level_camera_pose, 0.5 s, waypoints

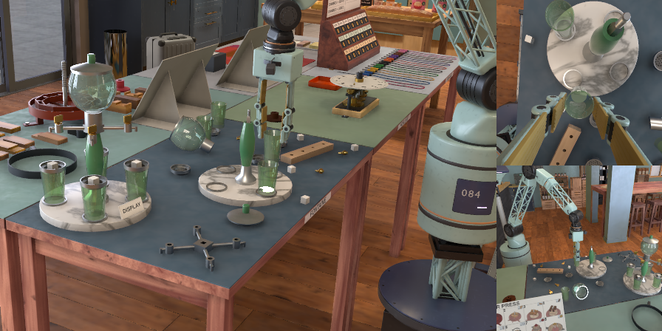R 102 600 1850, 0 100 3, -90 -1 44, 55. Camera 738, 2 36 93, 100 -5 0
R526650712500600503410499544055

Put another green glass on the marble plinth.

R526653703500600501410499544053
